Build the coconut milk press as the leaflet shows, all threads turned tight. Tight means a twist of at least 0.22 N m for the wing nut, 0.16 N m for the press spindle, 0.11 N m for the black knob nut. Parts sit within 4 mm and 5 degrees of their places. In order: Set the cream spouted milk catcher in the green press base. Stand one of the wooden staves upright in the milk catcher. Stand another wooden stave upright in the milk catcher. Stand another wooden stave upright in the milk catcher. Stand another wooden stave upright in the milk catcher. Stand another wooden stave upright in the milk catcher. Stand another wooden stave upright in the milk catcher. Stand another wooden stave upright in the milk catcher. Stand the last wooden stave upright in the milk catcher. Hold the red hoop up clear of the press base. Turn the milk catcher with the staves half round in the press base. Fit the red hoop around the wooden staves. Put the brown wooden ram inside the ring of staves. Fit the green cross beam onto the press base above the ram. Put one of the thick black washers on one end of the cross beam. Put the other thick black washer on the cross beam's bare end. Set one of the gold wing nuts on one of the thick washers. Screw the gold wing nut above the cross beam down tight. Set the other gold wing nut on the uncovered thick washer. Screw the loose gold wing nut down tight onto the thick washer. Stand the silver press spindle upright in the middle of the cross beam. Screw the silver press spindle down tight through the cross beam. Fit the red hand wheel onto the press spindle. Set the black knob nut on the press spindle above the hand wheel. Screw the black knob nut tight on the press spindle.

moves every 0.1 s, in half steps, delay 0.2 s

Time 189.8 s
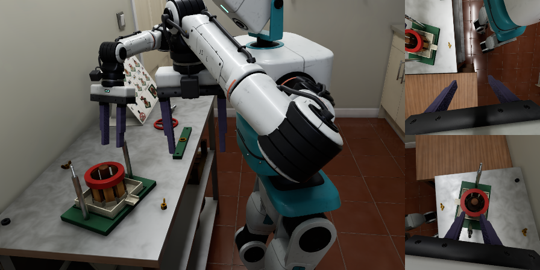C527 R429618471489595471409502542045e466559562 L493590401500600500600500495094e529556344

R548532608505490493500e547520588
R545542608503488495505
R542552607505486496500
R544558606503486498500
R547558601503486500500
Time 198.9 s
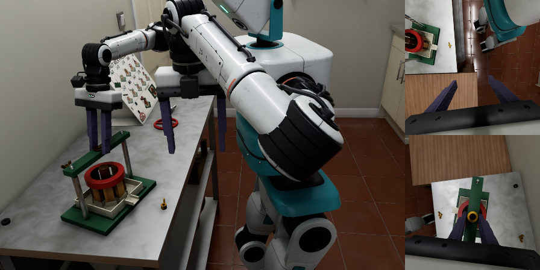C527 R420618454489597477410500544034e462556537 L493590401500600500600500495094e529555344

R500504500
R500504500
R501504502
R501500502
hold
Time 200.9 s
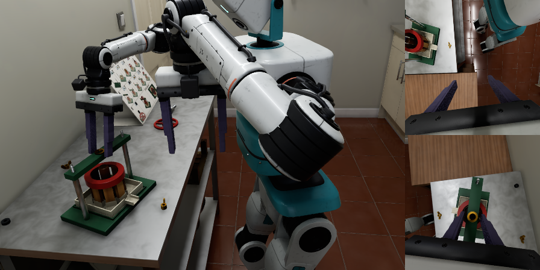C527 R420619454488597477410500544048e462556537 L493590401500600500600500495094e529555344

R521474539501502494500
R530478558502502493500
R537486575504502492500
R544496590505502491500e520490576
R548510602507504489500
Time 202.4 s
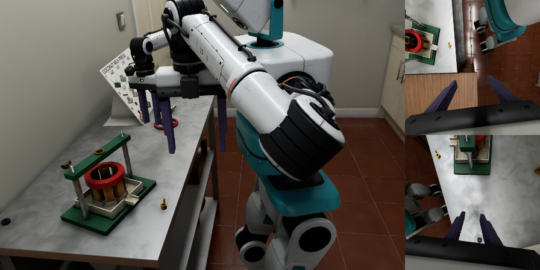C527 R451631526502600491416507555045e493566597 L493590401500600500600500495094e529555344

R523558599510508500500
R517556586508508501500
R512550570507508502500
R508542555505506503500
R504532537
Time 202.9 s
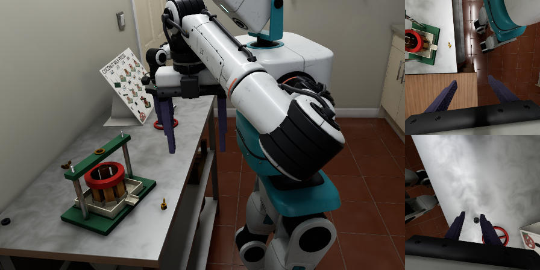C527 R457645552502600497420503560045e509573607 L493590401500600500600500495094e529555344

R502524522503502500500
R500514510503502500500
hold
R500500500
hold
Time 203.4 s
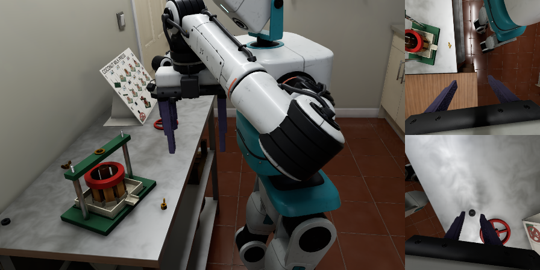C527 R458654561500600500422500563045e515575609 L493590401500600500600500495094e529555344

hold
R500506500
R502514499
R502524499
R502530499
R502528499
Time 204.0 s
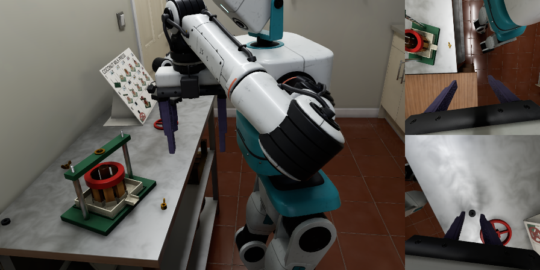C527 R458657561500600500422500563045e514576609 L493590401500600500600500495094e529555344

R500524500
R500516500
R500508500
R500504500
hold
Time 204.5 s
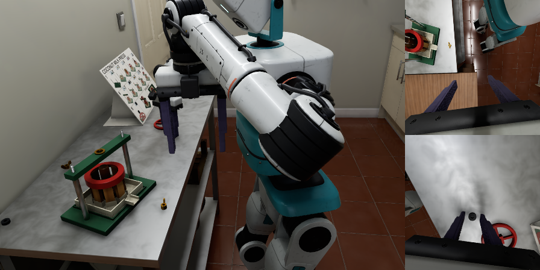C527 R458662561500600500422500563045e513576608 L493590401500600500600500495094e529555344

hold
R500500500500500500468
hold
hold
hold
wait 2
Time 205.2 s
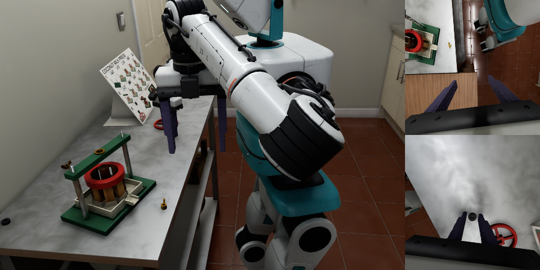C527 R458662561500600500422500563023e513576608 L493590401500600500600500495094e529555344

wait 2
R500494500
R500486497
R498474488
R495466478
R490456462500498497500
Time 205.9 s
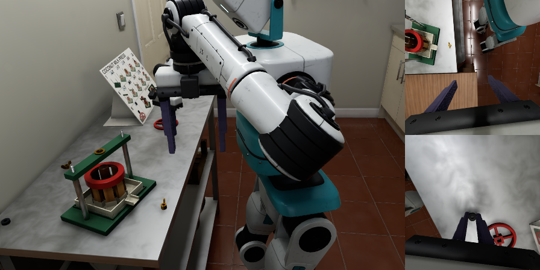C527 R458659560500600500422500563023e513576608 L493590401500600500600500495094e529555344

R488448446e451478480 Le498500501
R484440431501498494500e436466471
R479434419501496494500e426466462
R475434407502494496500
R473434399500494497500
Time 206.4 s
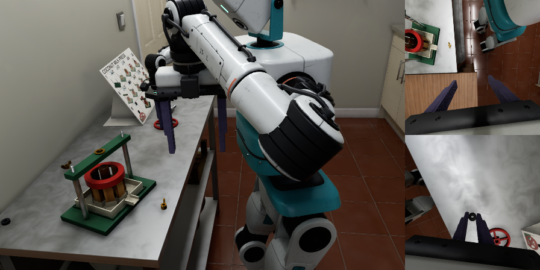C527 R454644544503600501421502561023e499569602 L493590401500600500600500495094e529555344

R471432396499494498500
R470430398499494498500
R471430400499494498500e439456421
R469430400497492500500e447454414
R467430398498492501500e453460409
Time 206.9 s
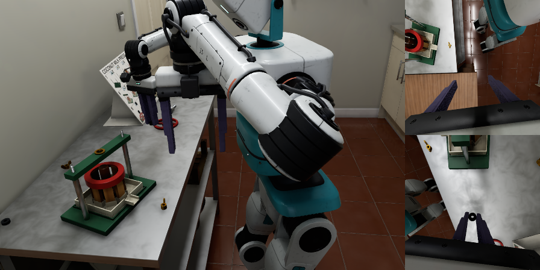C527 R446625516506600502418504557023e477559581 L493590401500600500600500495094e529555344

R466434399498492501500e461464406
R464444403498492504500e468468405
R461456409499492506500e475478407
R464472419498492504500e482486417
R468486434498492504500
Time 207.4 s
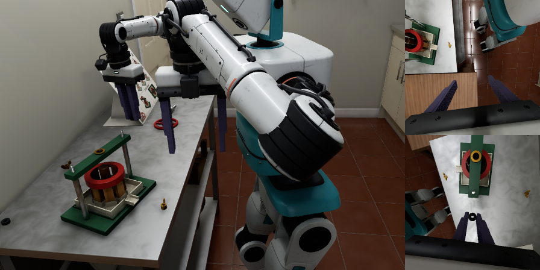C527 R438609491505600501414503550023e468550560 L493590401500600500600500495094e529555344

R470498450498494507500
R476506463498496507500
R485512478498496504500
R493512491
R496508498
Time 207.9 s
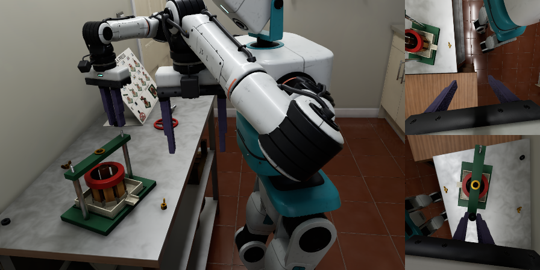C527 R430608475500600500411500545023e465549541 L493590401500600500600500495094e529555344

hold
hold
hold
R502500503
R505502506
R508504507
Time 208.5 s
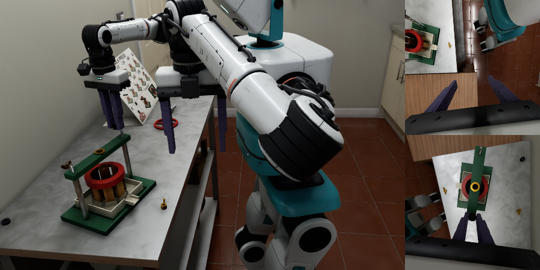C527 R429609475500600500411500545023e464550541 L493590401500600500600500495094e529555344

R507506505
R507508505
R506508508
R505508506
R502510503
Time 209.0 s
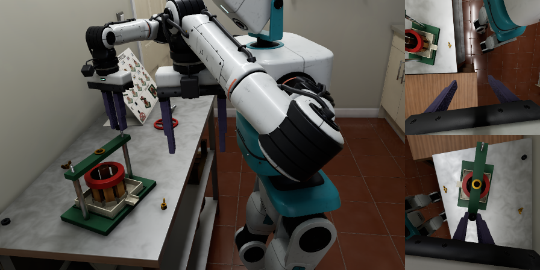C527 R431610476500600500411500545023e464550543 L493590401500600500600500495094e529555344

R501510502
R500510500
R500512500
R500512500
R500510500
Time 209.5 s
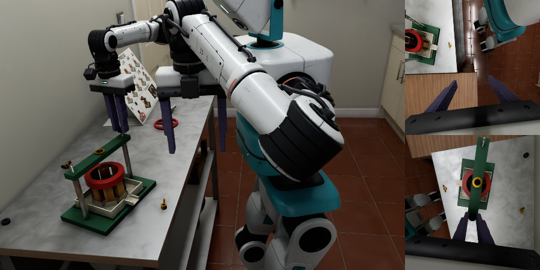C527 R432613477500600500411500545023e464551545 L493590401500600500600500495094e529555344

R500510500
R500512500
R500512500
R500510500
R500510500
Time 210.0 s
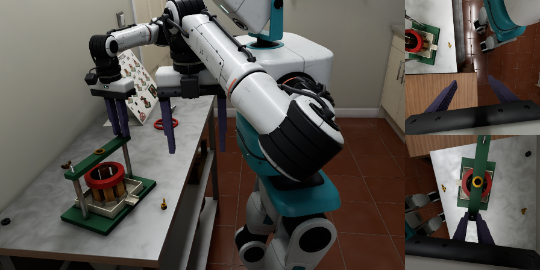C527 R432616477500600500411500545023e464553545 L493590401500600500600500495094e529555344

R500508500
Re502494499
hold
hold
R500500500
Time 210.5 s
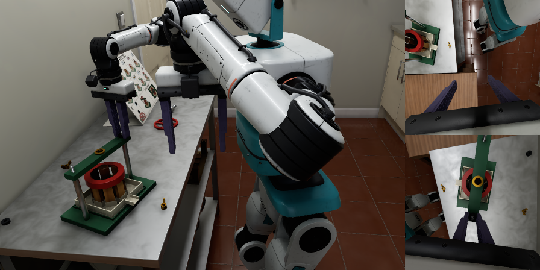C527 R432617477500600500411500545023e464553545 L493590401500600500600500495094e529555344

hold
hold
hold
R500500500500500500513
hold
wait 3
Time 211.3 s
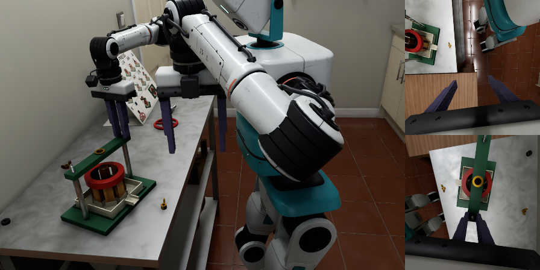C527 R432617477500600500411500545023e464553545 L493590401500600500600500495094e529555344

hold
R500496500
R500488503
R500478510
R499474521502502499500
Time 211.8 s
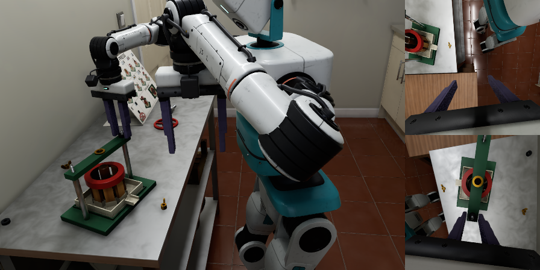C527 R432616477500600500411500545036e464552545 L493590401500600500600500495094e529555344

R496476537
R490482554500508500500
R482488571501514502503
R473500585504520505500e519496559
R466514599503526508506e522502567
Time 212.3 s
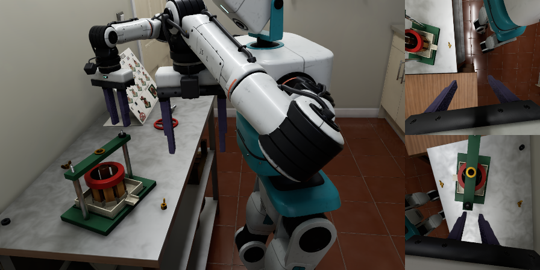C527 R429610490500600501414500550036e466551554 L493590401500600500600500495094e529555344

R458524605503532510500e524512568
R452532607502540512508e523518564
R447534606501544514500e523518558
R441532606502544516500e524516550
R440530604501546517500
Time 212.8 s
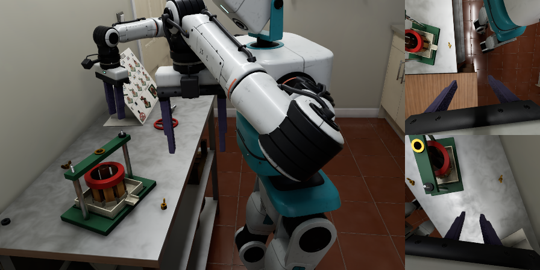C527 R419616515492600504432492573044e472553569 L493590401500600500600500495094e529555344

R439526603499546521500
R442524595498542520500
R448522580498538517500
R456518563498532514500
R463514550498524514500e510504513
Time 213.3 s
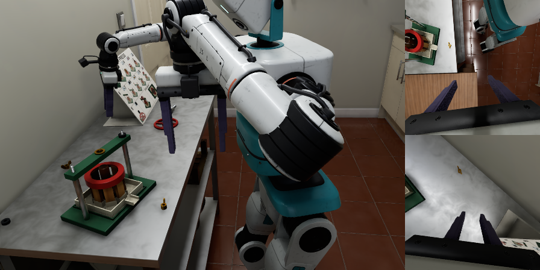C527 R401625545477597510474484595044e478560582 L493590401500600500600500495094e529555344

R475514536497516510500
R485510522499510506500
R492508509
hold
hold
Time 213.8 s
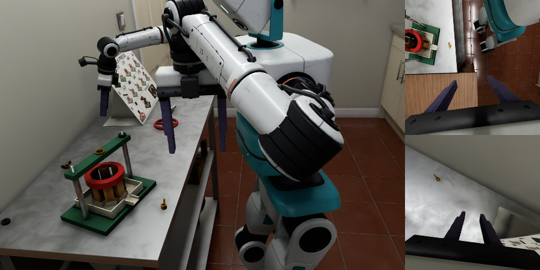C527 R395628554471595512489484598044e479561584 L493590401500600500600500495094e529555344

hold
B500500501
R500500500 B500500507
B500500518
B500500530
R500500497 B500500540
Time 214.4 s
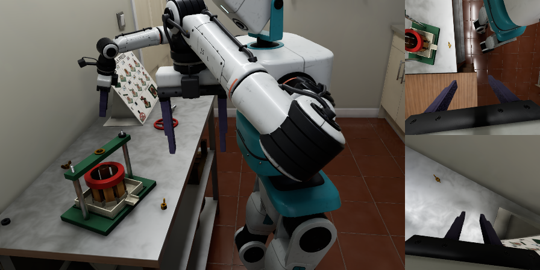C527 R394628552471595512488484598044e478561583 L493590401500600500600500496094e530555344

R499500496 L502500499 B500500550
L502500499 B500500559
B500500566
L502500499 B500500570
B500500573
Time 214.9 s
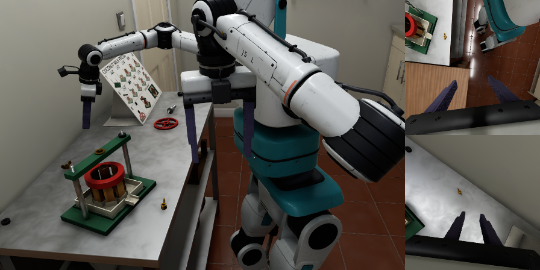C527 R382628519470595506469484594044e456561562 L509590389500600500599500515094e560556341

R500498500 B500500575
B500500575
B500500573
R500500500 B500500568
B500500562
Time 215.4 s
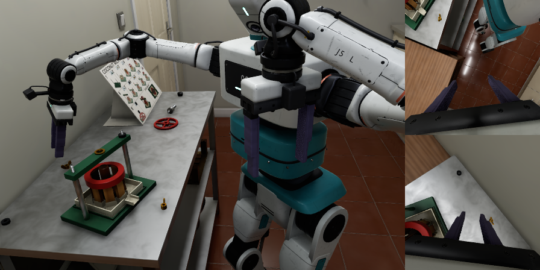C527 R377628467469595497444484581044e436561530 L536590379500600500590500543094e599556347

B500500555
B500500546
R500500503 B500500535
B500500524
L497500500 B500500513
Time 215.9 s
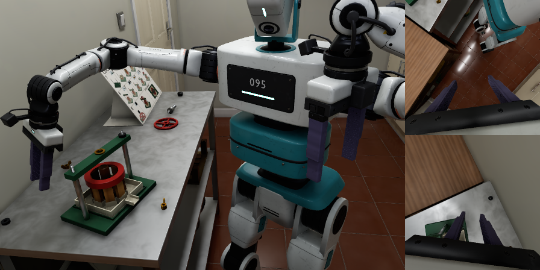C527 R383628431470595491429484568044e428561508 L556590377500600500580500560094e620556356

R498500504 L497500500
hold
R500500500
hold
hold
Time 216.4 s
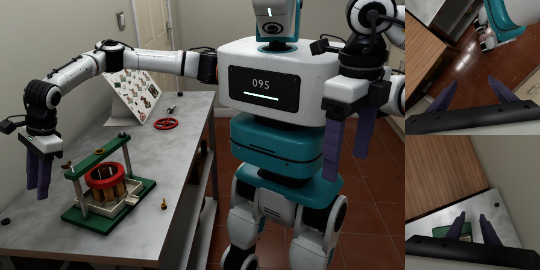C527 R385628424471595490426484565044e427561503 L560590377500600500577500564094e626556359

hold
hold
R491504502498502501500
R481510505497506502500
R467520511496510501500
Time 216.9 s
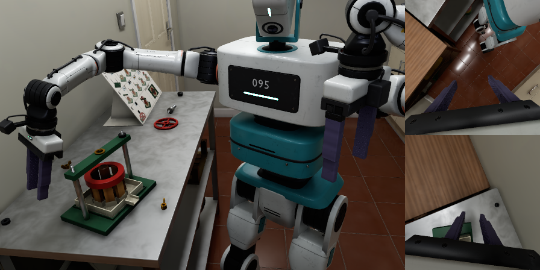C527 R384628424470595489426484565044e427562503 L561590377500600500577500564094e626556359

R456526515494514502500
R442534518490520503500
R431542522487524506500
R417548528485526507500
R410552528485528507500e498528497
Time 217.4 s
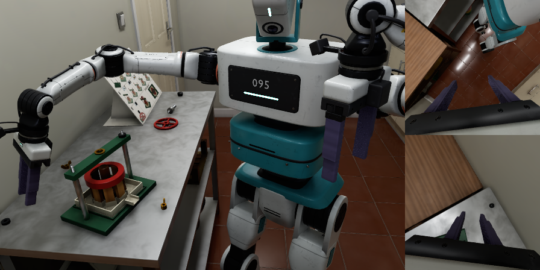C527 R371636428466593487438488578044e426567504 L561590377500600500577500564094e626556359

R416550526485528504500e500526490
R426542523485524504500e498526484
R438534519488520504500
R450528514491516505500
R466520509494510505500
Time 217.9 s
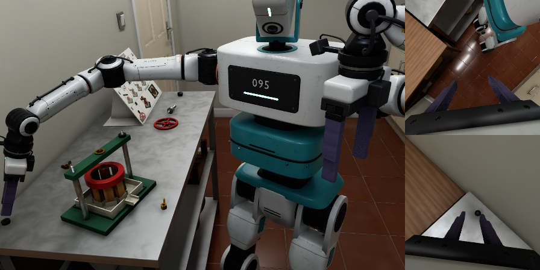C527 R349649435459590484459497591044e426575501 L561590377500600500577500564094e626556359

R478512507495506504500
R488504504497504502500
R497502500
hold
hold
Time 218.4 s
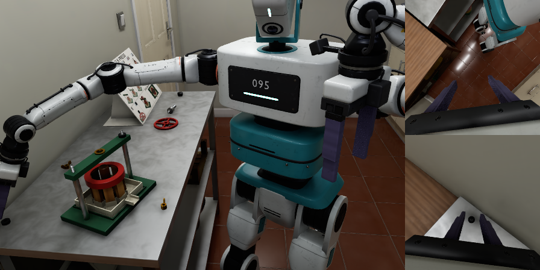C527 R343652437456588483465500594044e426577500 L560590377500600500577500564094e626556359

R500506500
R500514500
R502524499
R500528500
R500528500
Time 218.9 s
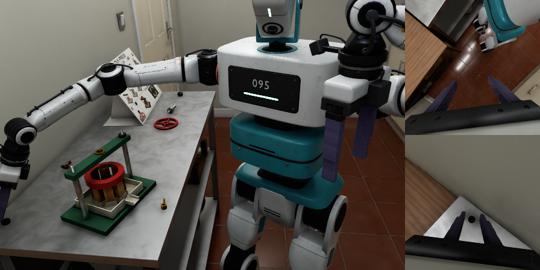C527 R344655437456588483465500593044e426578499 L561590377500600500577500564094e626556359

R500524500
R500516500
R500510500
hold
hold
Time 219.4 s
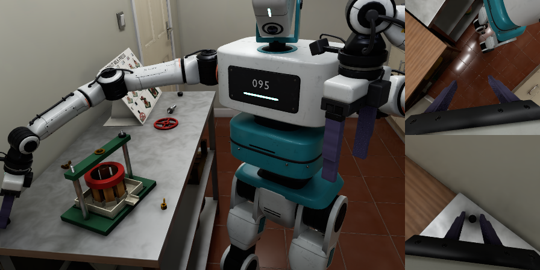C527 R344661437456588483465500593044e426582498 L560590377500600500577500564094e626556359

R500500500500500497469
hold
R500500500500500500500
hold
hold
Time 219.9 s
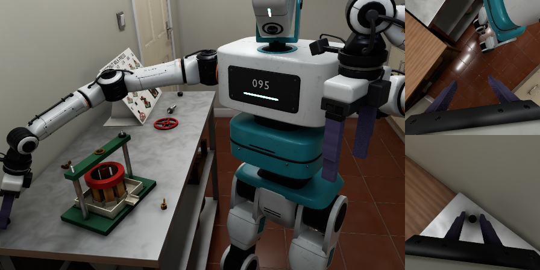C527 R344661437457589483465500593036e426582497 L560590377500600500577500564094e626556359

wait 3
R503494500
R507488499
R517480499498498504500
R530472499498496507500
R544460498495492507500e499464560 Le500498500
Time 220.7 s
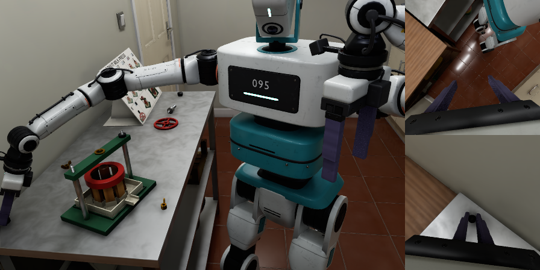C527 R344660437456588483465500593021e426581498 L560590377500600500577500564094e625556359

R556450496495490507500
R568436492498488507500
R578426489498484507500
R581416486499480506500
R580410485500478503500
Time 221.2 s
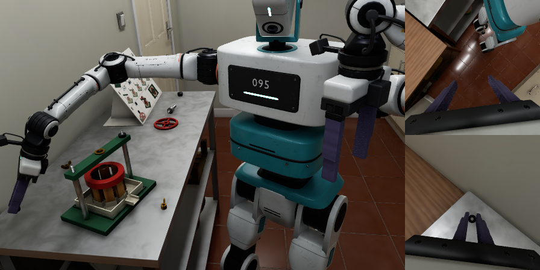C527 R360645435451584476456500590021e427571519 L560590377500600500577500564094e626556359

R578408482501478502500
R578408482504476499500e509470521
R579416483506470495500
R581426486508464494500
R578442489508462494500
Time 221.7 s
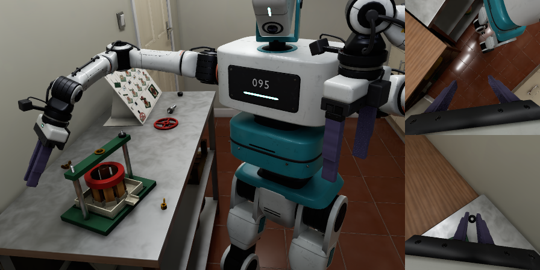C527 R381620431455583466438498578021e430565527 L560590377500600500577500564094e626555359

R571456492507464492500
R559472494505466491500
R550486496504470492500
R537494499503478495500
R526496500503484495500
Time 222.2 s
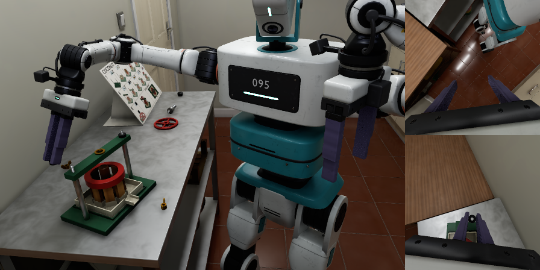C527 R401608429473587459416499553021e431563530 L561590377500600500577500564094e626555359

R513500500
hold
hold
R500500500
hold
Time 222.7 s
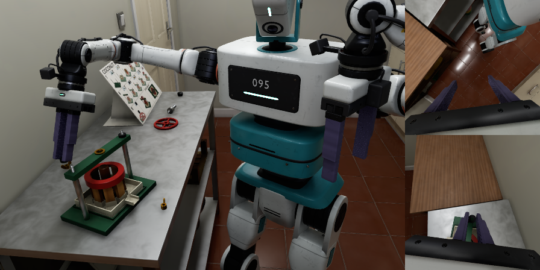C527 R405607429479589458411500545021e431563530 L560590377500600500577500564094e626555359

R504502499
R508504501
R508506501
R508508501
R507510499501500502500
R506508501
R506508501
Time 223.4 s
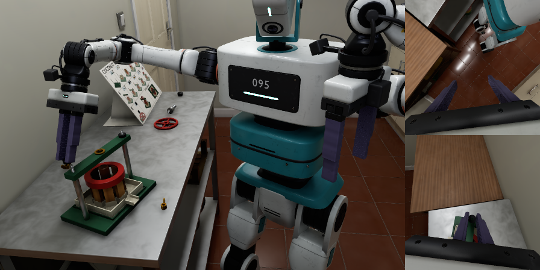C527 R407609429479589458411500545021e431563530 L560590377500600500577500564094e626556359

R503510500
R500512500
R500512500
R500512500
R500510500
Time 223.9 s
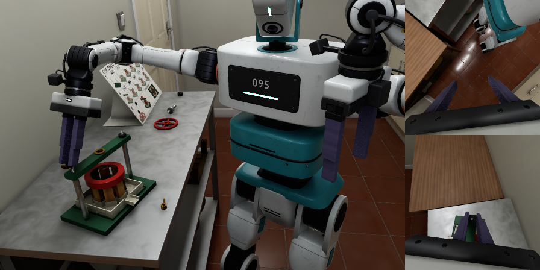C527 R408612429479589459411499545021e431564531 L560590377500600500577500564094e626556359

R500510500
R500510500
R500510500
R500512500
R500512500
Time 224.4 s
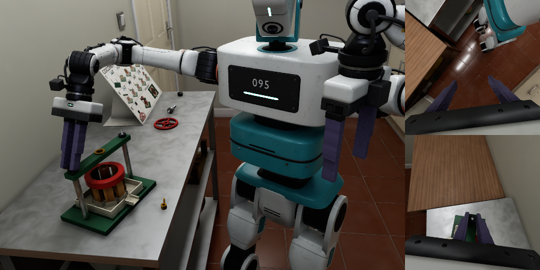C527 R408615429479589459411499545021e431565531 L560590377500600500577500564094e626555359

R498508501
R500500500
hold
hold
hold
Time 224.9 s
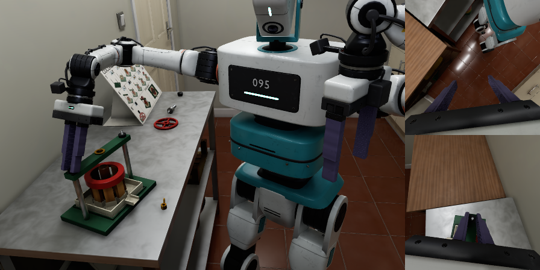C527 R408616429479589459411499545021e431566531 L561590377500600500577500564094e626556359

hold
hold
R500500500500500500515
R498500501
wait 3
R500496500
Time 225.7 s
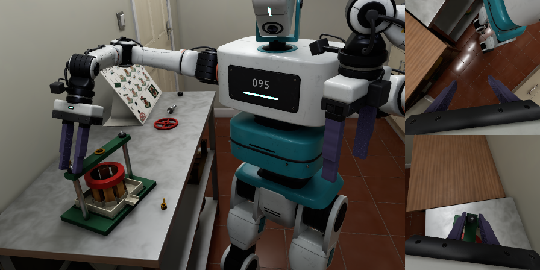C527 R408616429479589459411499545036e431566531 L560590377500600500577500564094e626555359

R500492500
R504482502
R508470504
R517466512503498498500
R529468518508496494500
R543480522512494493500
